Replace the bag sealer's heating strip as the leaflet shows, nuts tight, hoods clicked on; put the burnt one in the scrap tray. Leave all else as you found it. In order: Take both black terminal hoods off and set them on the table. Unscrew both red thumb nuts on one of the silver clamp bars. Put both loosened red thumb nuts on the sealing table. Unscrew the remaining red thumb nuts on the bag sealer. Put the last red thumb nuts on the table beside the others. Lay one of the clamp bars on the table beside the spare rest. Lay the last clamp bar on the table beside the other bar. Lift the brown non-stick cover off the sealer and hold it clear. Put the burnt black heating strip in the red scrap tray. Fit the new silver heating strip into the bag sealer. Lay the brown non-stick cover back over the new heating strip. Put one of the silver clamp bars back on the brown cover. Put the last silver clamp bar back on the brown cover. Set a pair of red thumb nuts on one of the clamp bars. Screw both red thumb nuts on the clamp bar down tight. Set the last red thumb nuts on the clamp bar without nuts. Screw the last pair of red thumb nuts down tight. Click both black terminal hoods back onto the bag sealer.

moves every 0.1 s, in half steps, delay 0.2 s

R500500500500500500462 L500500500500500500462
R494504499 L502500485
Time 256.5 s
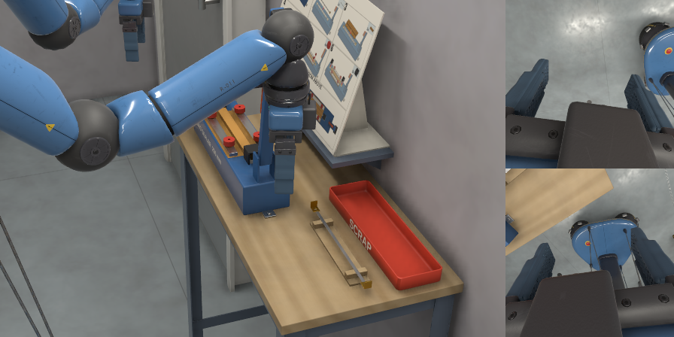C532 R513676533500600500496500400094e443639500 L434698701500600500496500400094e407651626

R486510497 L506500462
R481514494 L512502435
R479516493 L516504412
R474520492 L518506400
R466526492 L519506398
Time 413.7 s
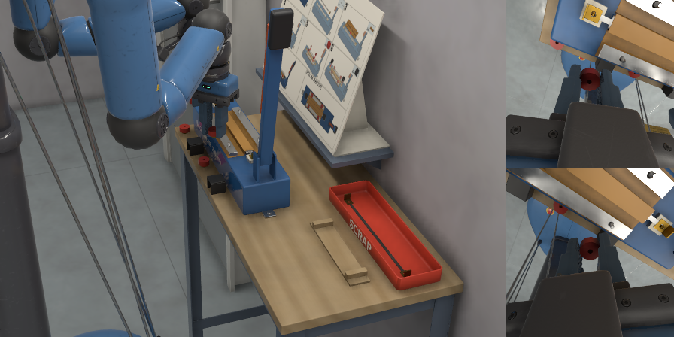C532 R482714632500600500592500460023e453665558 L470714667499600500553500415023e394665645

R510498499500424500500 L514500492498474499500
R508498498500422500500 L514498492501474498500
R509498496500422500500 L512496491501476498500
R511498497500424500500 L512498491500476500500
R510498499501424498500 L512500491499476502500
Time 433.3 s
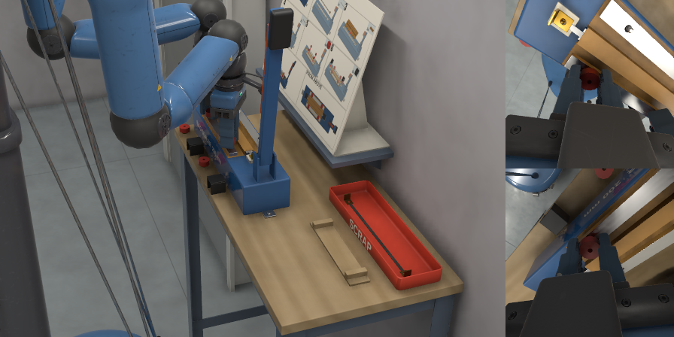C532 R489719631500600500536500593023e454665559 L479719661500600500563500422023e400666647

R500500500500606500500 L498500499500606500500
R500500500500606500500 L498500499500606500500
R500500500500608500500 L498500499500608500500
R500500500500608500500 L498500499500608500500
R500500500500608500500 L498500499500608500500
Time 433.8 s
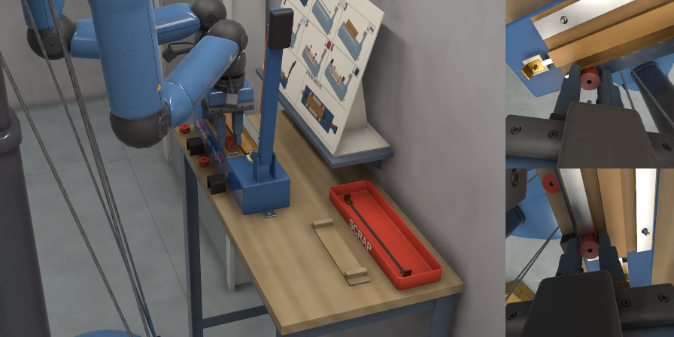C532 R489719631500600500598500518023e454665559 L479719661500600500467500406023e400666647

R500500500500608500500 L498500499500608500500
R500500500500606500500 L498500499500606500500
R502500501500606500500 L498500499500606500500
R502500501500608500500 L498500499500608500500
R502500501500608500500 L498500499500608500500
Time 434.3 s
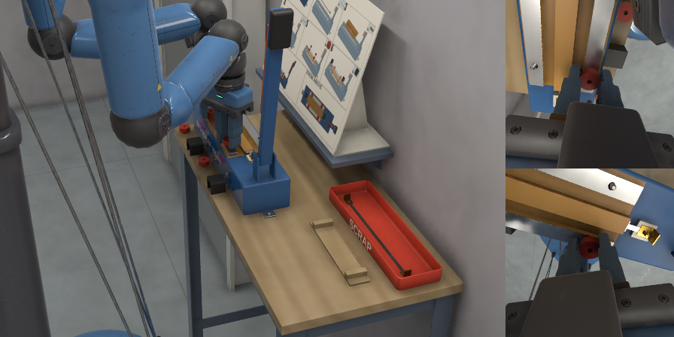C532 R489719631500600500567500426023e454665559 L479719662500600500402500479023e400666647

R502500501500606500500 L498500499500608500500
R502500501498606499500 L498500499500606500500
R503500499498600499510 L498500499500600500510
R501500498498564499506 L498500499500562500506
L498500499500522500500
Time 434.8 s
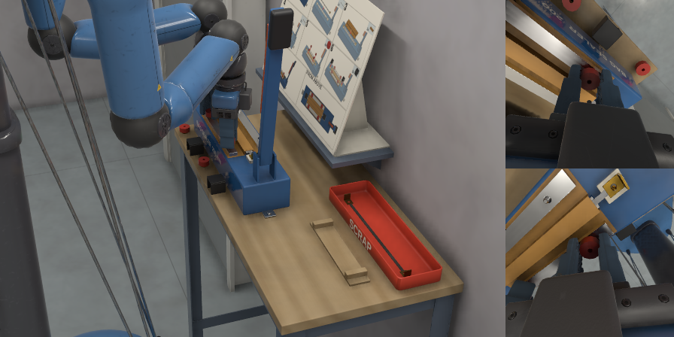C532 R489719631499600500482500402023e454665559 L479719662500600500424500565023e401666647

R500500500
hold
hold
R500500500500492500500 L500500500500492500500
R500500500500456500500 L500500500500454500500
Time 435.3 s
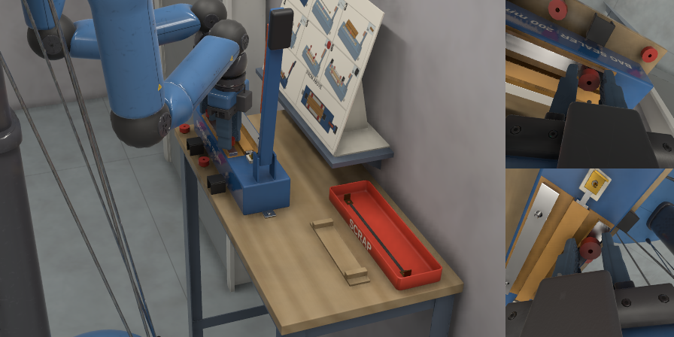C532 R489719631500600500455500410029e454665559 L479719661500600500445500584029e400666647

R500500500500416500500 L500500500500414500500
R500500500500396500500 L500498500500396500500
R500500500502392501500 L500498500500394500500
R498498499500392500500 L500500500501392498500
R498498499500392500500 L500500500500392500500
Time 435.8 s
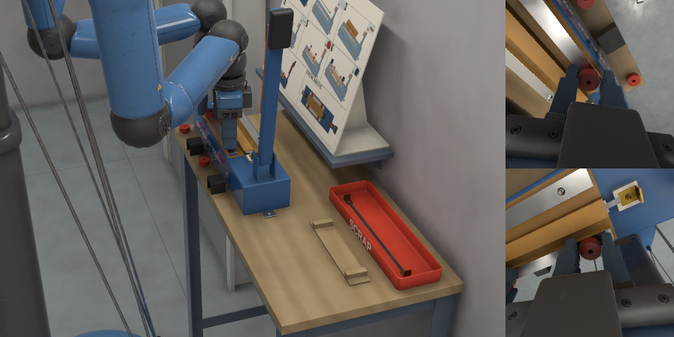C532 R489719631500600500517500402029e454665559 L479719661500600500406500534029e400666647

R500500500500394500500 L500500500500394500500
R500500500500394500500 L500500500500394500500
R500500500500392500500 L501500498500392500500
R500500500500392500500 L500498500500392500500
R500500500500394500500 L500500500500394500500
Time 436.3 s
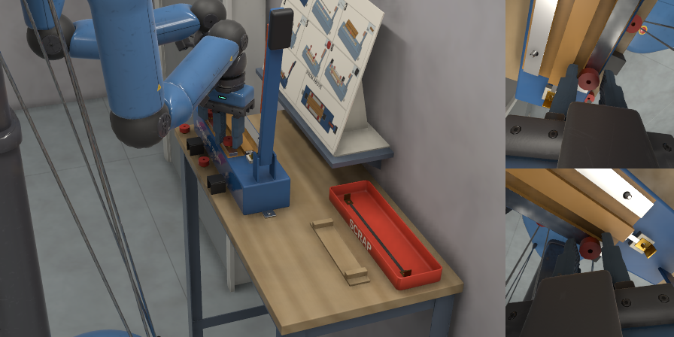C532 R489719631500600500593500463029e454665559 L479719661500600500422500438029e400666647

R500498500500394500500 L498500499500394500500
R500498500500392500500 L500500500500392500500
R500500500500392500500 L500500500500392500500
R500500500500394500500 L500500500500394500500
R500500500500394500500 L500498500500392500500
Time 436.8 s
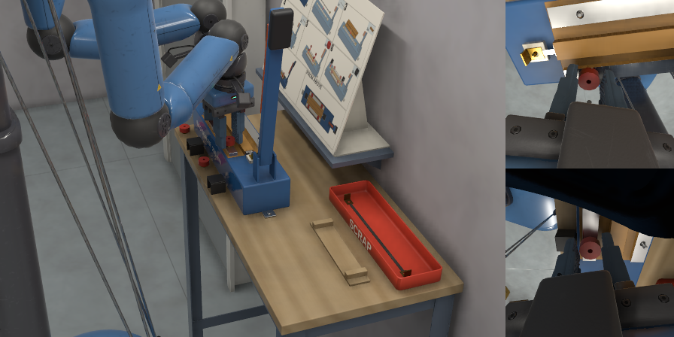C532 R489719631500600500586500552029e454665559 L479719661500600500502500400029e400666647

R500500500500392500500 L500498500498392499500
R500500500500400500500 L500500500498400499500
R500498500500438500500 L498500499500438500500
R500498500500478500500
L500500500500498500500
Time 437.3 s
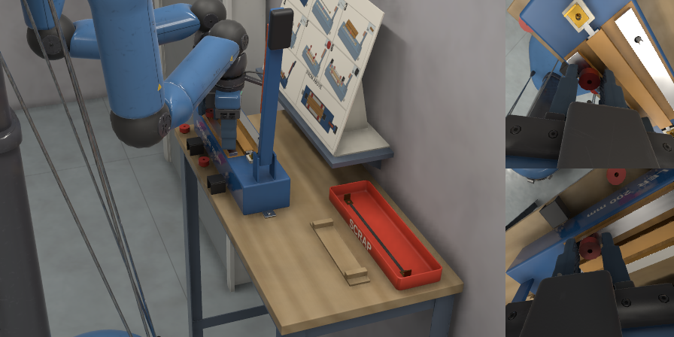C532 R489719631500600500503500600029e454665559 L479719661500600500585500447029e400666647

R500500500501500498484 L500500500500500500484
hold
hold
hold
hold
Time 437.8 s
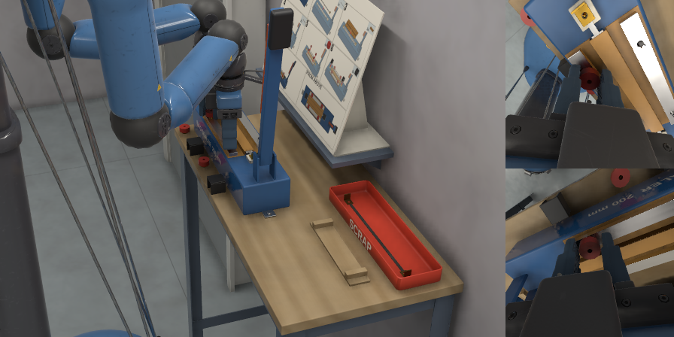C532 R489719631501600500493500600029e454665559 L479719661500600500590500456024e400666647

hold
R500500500500508500500 L500500500500508500500
R500500500500546500500 L500500500500546500500
R500500500500586500500 L500500500500586500500
R500500500502604501500 L500500500500602500500
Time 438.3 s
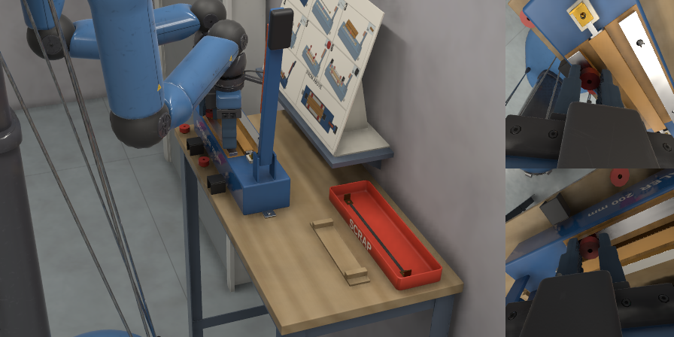C532 R489719631501600500496500600023e454665559 L479719661500600500589500453023e400666647

R500500500502606501500 L500500500500606500500
R500500500500606500500 L500500500500608500500
R500500500500608500500 L500500500500608500500
R500500500500608500500 L500500500500606500500
R500500500500606500500 L501500498500606500500
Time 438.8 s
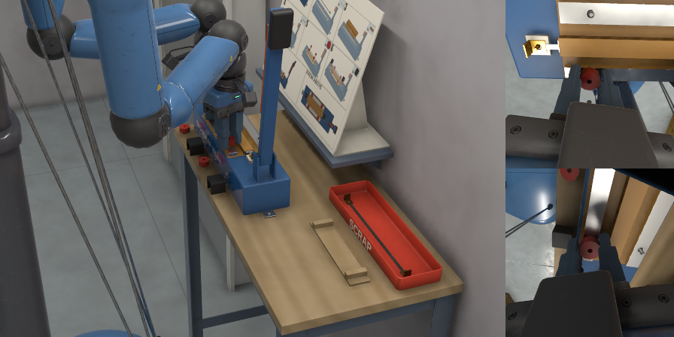C532 R489719631500600500583500555023e454665559 L479719661500600500506500400023e400666647

R500500500500606500500 L501500498500608500500
R500500500500608500500 L501500498500608500500
R500500500500608500500 L499500497500608500500
R500500500500608500500 L499500497500608500500
R500500500500606500500 L499500497500606500500
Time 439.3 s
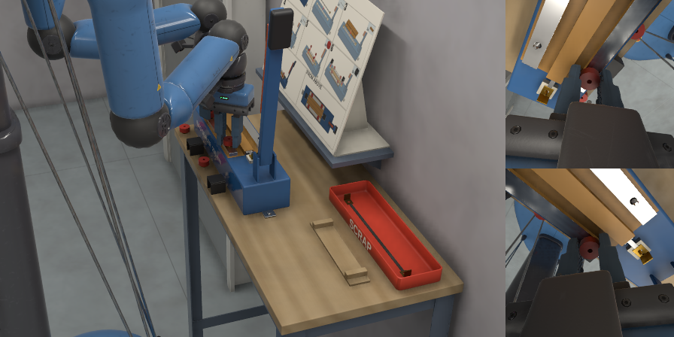C532 R489719631500600500595500468023e454665559 L479719662500600500425500434023e400666647

R502500501498608499500 L499500497500608500500
R502500501498608499500 L499500497500608500500
R502500501498608499500 L499500497500608500500
R502500501498606499500 L499500497500608500500
R500500500498600499510 L499500497500600500510
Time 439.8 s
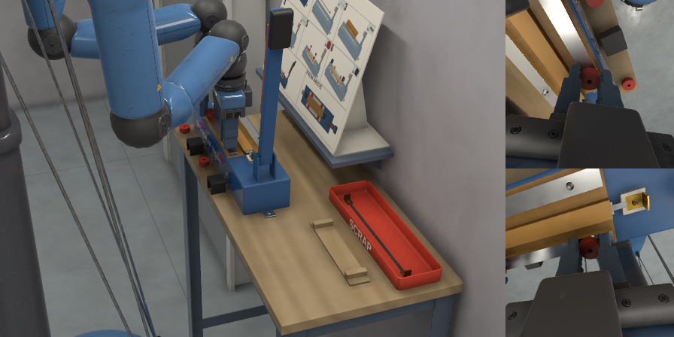C532 R489719631499600500512500401023e454665559 L479719662500600500408500539023e401666647

R501500498500562500506 L498500496500562500506
R501500498500522500500
L498500499
hold
hold
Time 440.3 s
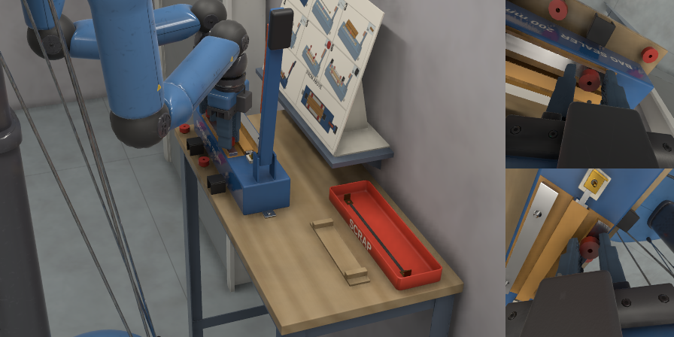C532 R489719631499600500455500411028e454665559 L479719661500600500445500583031e400666647

hold
L500498500
hold
hold
hold
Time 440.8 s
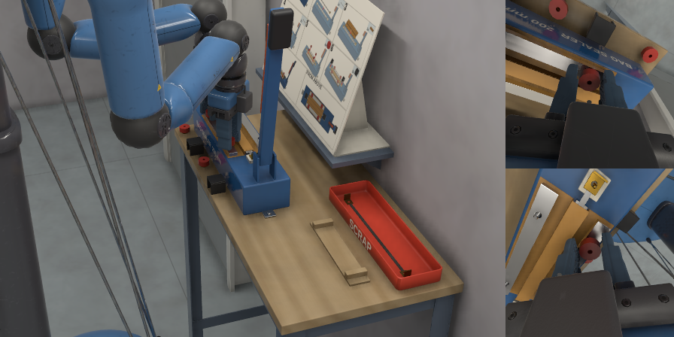C532 R489719631499600500455500411029e454665559 L479719661500600500444500583029e400666647

R500500500500454500500 L500500500500456500500
R500500500500410500500 L500500500500410500500
R500498500500394500500 L500500500500394500500
R500498500500392500500 L500500500500394500500
R500500500500392500500 L500500500500394500500
R500500500500394500500 L500500500500392500500
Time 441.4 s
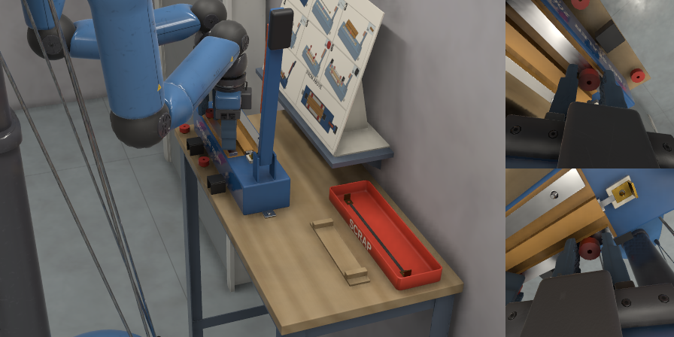C532 R489719631499600500507500400029e454665559 L479719661500600500410500543029e400666647

R500500500500394500500 L500500500500392500500
R500500500500392500500 L500498500500392500500
R500500500500392500500 L498498499500394500500
R500498500500394500500 L498500499500394500500
R500498500500394500500 L500500500500392500500
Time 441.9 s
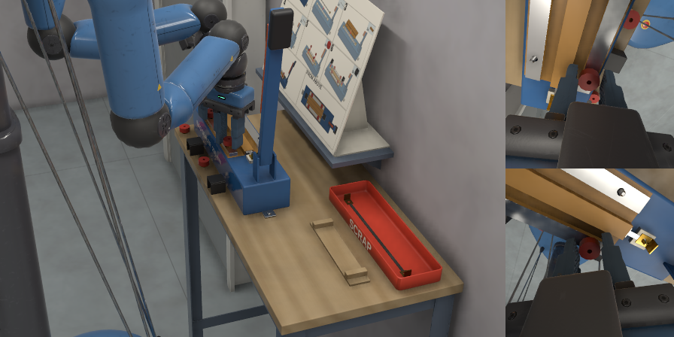C532 R489719631500600500589500454029e454665559 L479719661500600500416500446029e400666647

R500500500500392500500 L500500500500392500500
R500500500500392500500 L500500500500394500500
R498500499500394500500 L500500500500394500500
R498500499500394500500 L500500500500392500500
R500500500500392500500 L500500500500392500500
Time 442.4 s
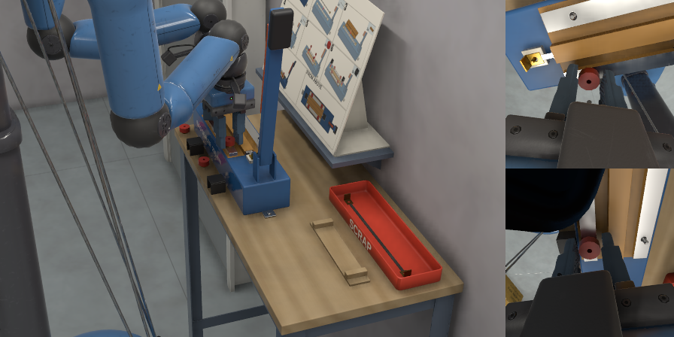C532 R489719631500600500586500552029e454665559 L479719661500600500502500400029e400666647

R500500500500392500500 L500498500500394500500
R500498500500400500500 L500498500500402500500
R500498500500438500500 L500500500500438500500
L500500500500478500500
hold
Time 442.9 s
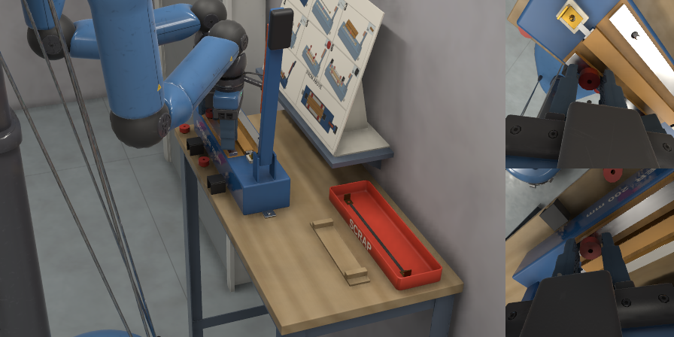C532 R489719631500600500503500600029e454665559 L479719661500600500585500447029e400666647

R500500500500500500484 L500500500500500500484
hold
hold
hold
hold
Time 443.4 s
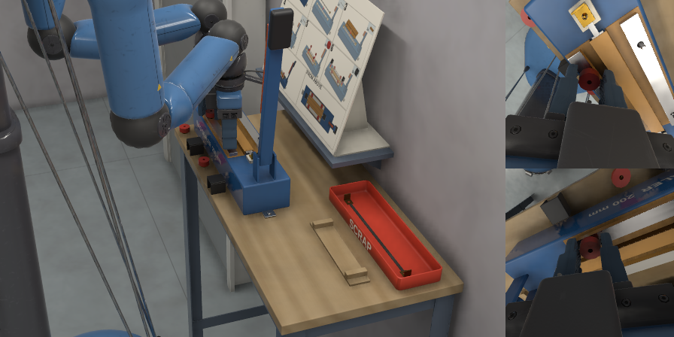C532 R489719631500600500494500600027e454665559 L479719661500600500590500456029e400666647

hold
R500500500500508500500 L498498499500508500500
R500500500500546500500 L498498499500546500500
R500500500500586500500 L498498499500586500500
R500500500500602500500 L498498499500602500500
R500500500500606500500 L498498499500606500500
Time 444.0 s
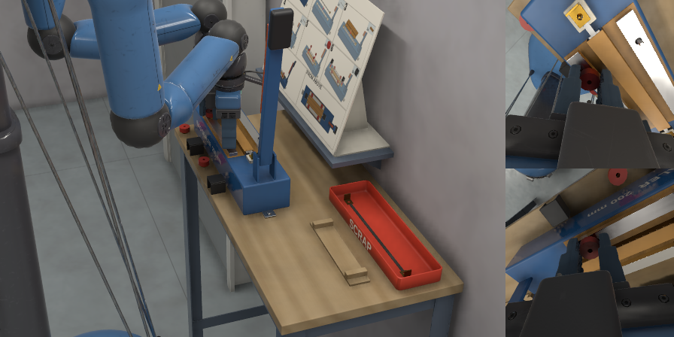C532 R489719631500600500501500600023e454665559 L479719661500600500586500449023e400666647

R500500500501608498500 L498498499500608500500
R500500500500608500500 L498498499500608500500
R500500500500608500500 L498498499500608500500
R500500500501606498500 L498498499500606500500
R500500500501606498500 L498498499500606500500
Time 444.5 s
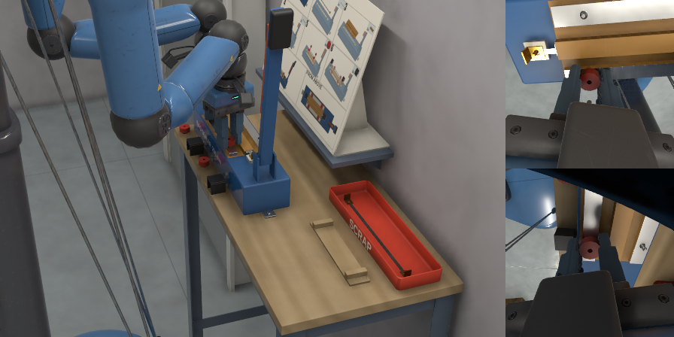C532 R489719631500600500583500555023e454665559 L479719661500600500506500400023e400666647

R500500500500608500500 L498498499500608500500
R500500500500608500500 L498498499500608500500
R500500500500608500500 L498498499500608500500
R500500500498608499500 L498498499500608500500
R500500500498606499500 L498498499500608500500
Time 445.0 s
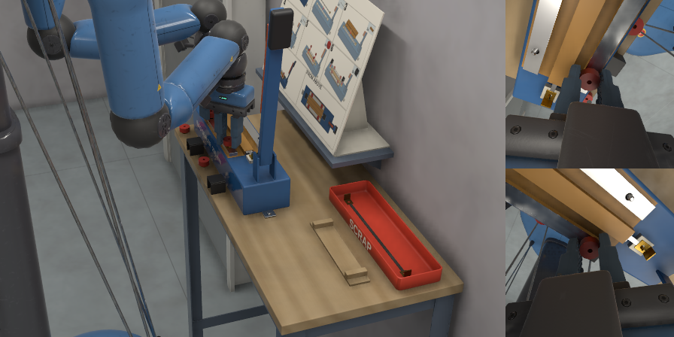C532 R489719631499600500586500449023e454665559 L479719662500600500413500451023e400666647

R500500500498606499500 L498498499500606500500
R500500500498608499500 L498498499500606500500
R500500500498608499500 L498498499500608500500
R500500500498600499510 L498498499500600500510
R501500498500562500506 L498498499500562500506
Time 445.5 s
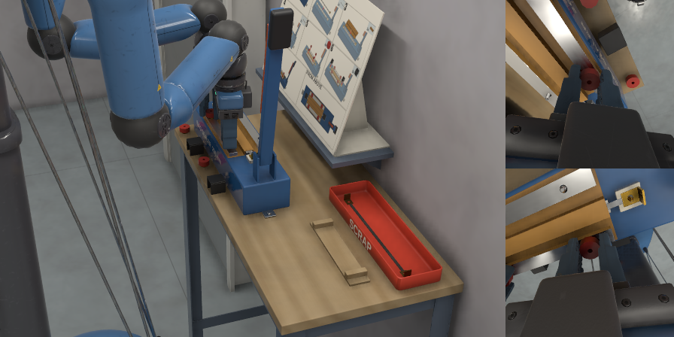C532 R489719631500600500502500400023e454665559 L479719662500600500412500548023e400666647

L498498499500522500500
hold
hold
R500500500
R500500500500492500500 L500500500500492500500
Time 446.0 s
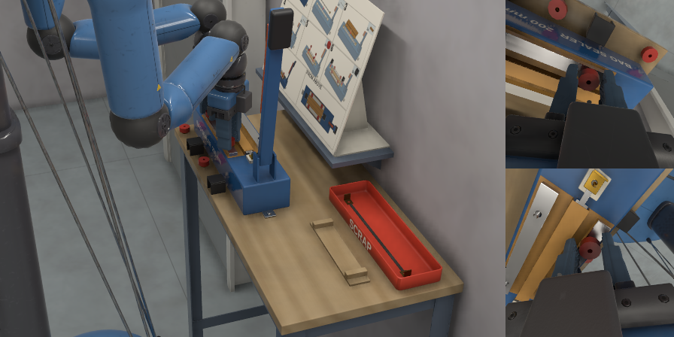C532 R489719631500600500455500410029e454665559 L479719661500600500445500583029e400666647

R500500500500456500500 L500500500500454500500
R500498500500416500500 L500500500500414500500
R500498500500396500500 L500500500500398500500
R500500500500392500500 L500500500500394500500
R500500500500392500500 L500500500500392500500
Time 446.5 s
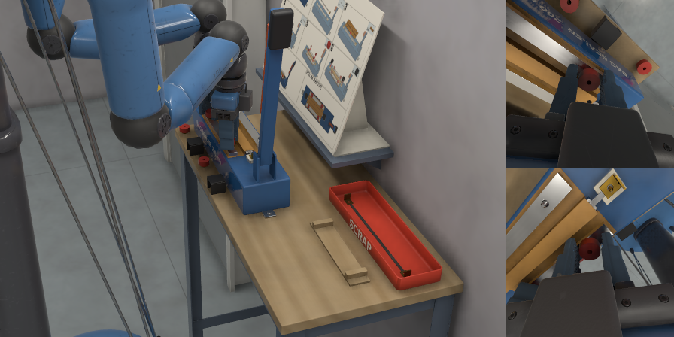C532 R489719631500600500487500401029e454665559 L479719661500600500420500560029e400666647

R500500500500394500500 L500500500500392500500
R500500500500394500500 L500500500500394500500
R500500500500392500500 L498498499500394500500
R500498500500392500500 L498498499500392500500
R498498499500394500500 L500500500500392500500
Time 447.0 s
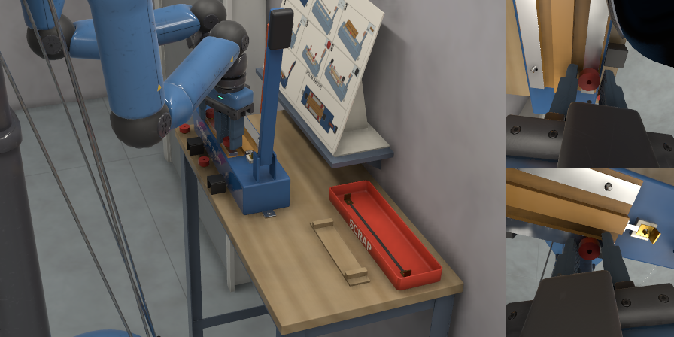C532 R489719631500600500578500437029e454665559 L479719661500600500407500464029e400666647

R500500500500394500500 L500500500500394500500
R500500500500392500500 L500500500500394500500
R500500500501392498500 L500500500500392500500
R500500500500394500500 L500500500500392500500
R500500500500394500500 L500498500498394499500
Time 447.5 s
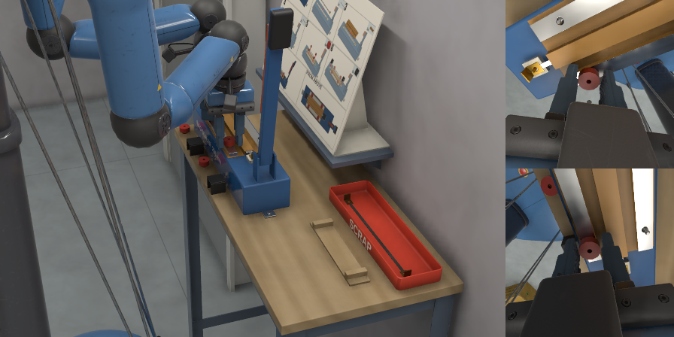C532 R489719631500600500594500533029e454665559 L479719661500600500481500402029e400666647

R500498500500392500500 L500498500498394499500
R498498499500392500500 L500500500500392500500
R499500502500400500500 L501500498500400500500
R500500500500438500500 L501500498500438500500
hold
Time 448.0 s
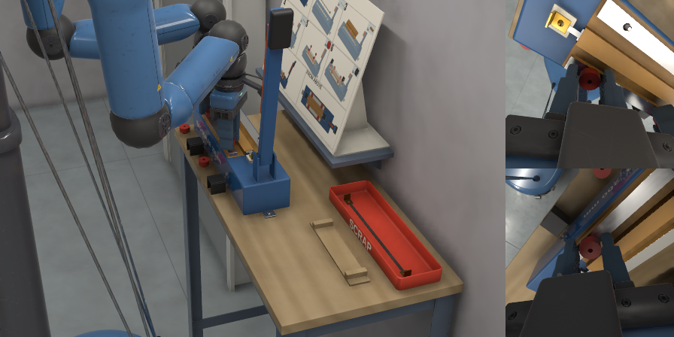C532 R489719631500600500531500595029e454665559 L479719661500600500567500426029e400666647

hold
R500500500500500500484 L499498502500500500484
hold
L498500499
hold
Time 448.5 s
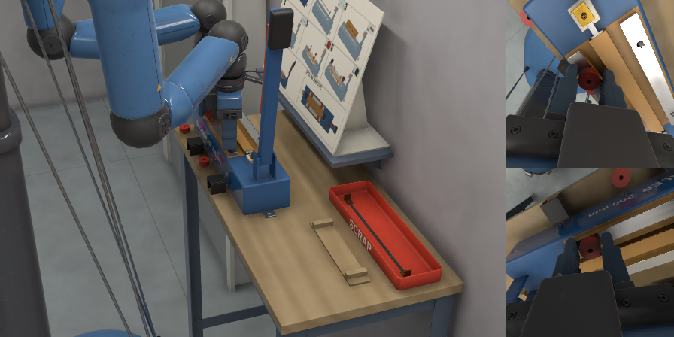C532 R489719631500600500494500600029e454665559 L479719661500600500590500456029e400666647

hold
hold
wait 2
R498500499500546500500 L500500500500546500500
R498500499500592500500 L500500500500590500500
R500500500500606500500 L500500500500606500500
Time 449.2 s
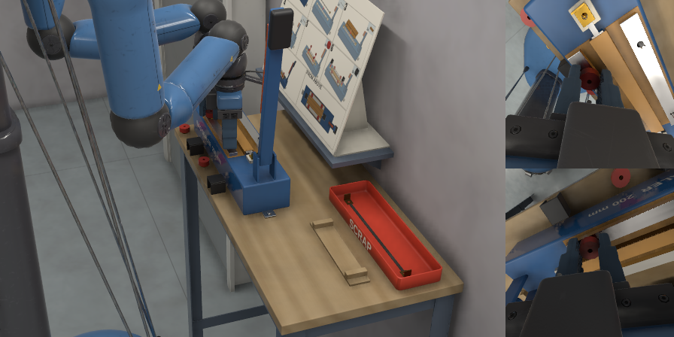C532 R489719631500600500494500600023e454665559 L479719661500600500590500456023e400666647

R500500500500606500500 L500500500500608500500
R500500500500608500500 L500500500500608500500
R500500500501608498500 L498500499500606500500
R500500500501606498500 L498500499500606500500
R500500500500606500500 L498500499500608500500
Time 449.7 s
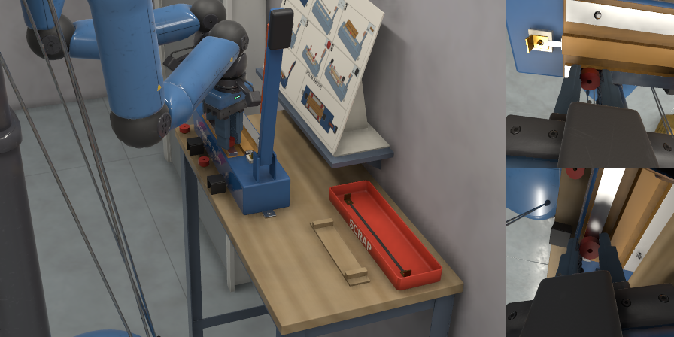C532 R489719631500600500577500563023e454665559 L479719661500600500516500401023e400666647

R500500500500608500500 L499500497500608500500
R500500500500608500500 L499500497502606501500
R500500500500606500500 L499500497500606500500
R500500500500606500500 L499500497500608500500
R502500501498608499500 L499500497500608500500
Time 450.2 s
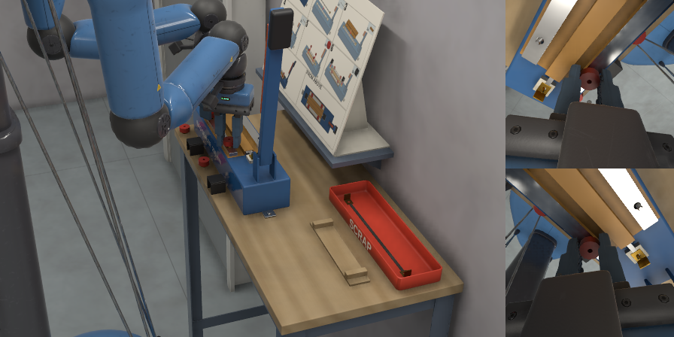C532 R489719631500600500595500467023e454665559 L479719662500600500425500434023e400666647

R502500501498608499500 L499500497500608500500
R502500501500608500500 L498500499500608500500
R502500501500608500500 L498500499500608500500
R502500501498606499500 L498500499500608500500
R503500499498600499510 L498500499500600500510
